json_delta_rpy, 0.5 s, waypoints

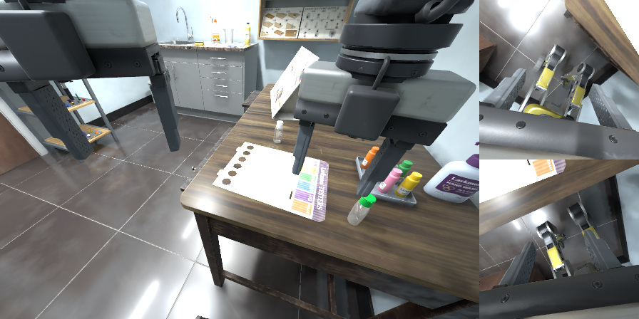R 302 -70 222, -1 -1 -100, -32 -95 1, 68. L 264 171 266, 0 0 -100, 33 -94 0, 90. Base. Camera 124 15 374, 77 14 -63, 18 -98 0

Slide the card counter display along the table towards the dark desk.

{"right": {"position": {"x": 82.1, "y": 70.8, "z": -53.9}, "rotation": {"roll": 0.1, "pitch": -0.3, "yaw": -34.0}}, "left": {"position": {"x": 33.2, "y": 67.2, "z": -59.0}, "rotation": {"roll": 0.2, "pitch": -0.3, "yaw": 34.0}}, "base": {"forward": -0.2, "left": 0.0, "turn_left": 0.0}}
